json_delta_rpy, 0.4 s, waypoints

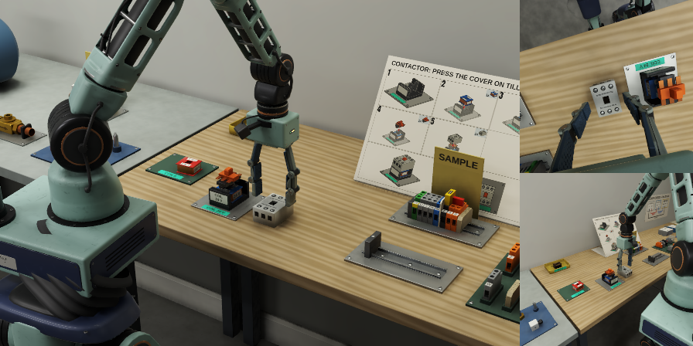R 404 -192 844, 0 0 -100, 13 99 0, 74. Base. Camera -1058 -928 1713, 79 42 -45, 46 -89 -2

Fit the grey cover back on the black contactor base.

{"arm": {"position": {"x": 0.2, "y": 0.9, "z": -37.1}, "rotation": {"roll": -0.1, "pitch": 0.0, "yaw": 0.0}}, "base": {"forward": -0.1, "left": 0.2, "turn_left": 0.0}}
